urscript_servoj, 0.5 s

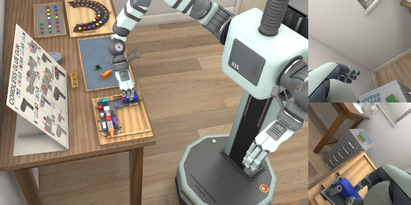R joints 133 24 -21 105 -44 -28 -84, 441 -270 45, -2 3 -100, 29 96 2, 6, tips 15 26 104, 14 51 105, 5 38 53, -8 36 47. L joints 170 61 50 120 79 -17 -37, 419 309 306, 0 0 -100, -100 0 0, 81, tips 13 10 103, 18 -89 104, 3 -89 105, -11 -90 102. Torso joints 665. Base. Camera 1007 569 1096, -44 -53 -73, -80 60 4
servoj([2.3169, 0.4121, -0.3707, 1.8254, -0.7601, -0.4908, -1.4668]) # right
rq_move(238) # right
set_thumb([0.015, 0.026, 0.104]) # right
set_index([0.014, 0.051, 0.105]) # right
set_middle([0.005, 0.038, 0.053]) # right
set_ring([-0.008, 0.036, 0.047]) # right
servoj([2.9738, 1.0619, 0.8660, 2.0877, 1.3826, -0.2889, -0.6448]) # left
rq_move(0) # left
set_thumb([0.013, 0.010, 0.103]) # left
set_index([0.018, -0.089, 0.104]) # left
set_middle([0.003, -0.089, 0.105]) # left
set_ring([-0.011, -0.090, 0.102]) # left
set_torso([0.665])
set_base([0.000, 0.000, 0.0000])

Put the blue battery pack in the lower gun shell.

servoj([2.2818, 0.4171, -0.3582, 1.8101, -0.7592, -0.4776, -1.4761]) # right
rq_move(255) # right
set_thumb([0.014, 0.042, 0.099]) # right
set_index([0.016, 0.035, 0.099]) # right
servoj([2.9716, 1.0602, 0.8657, 2.0861, 1.3810, -0.2883, -0.6449]) # left
set_base([0.000, 0.000, 0.0003])
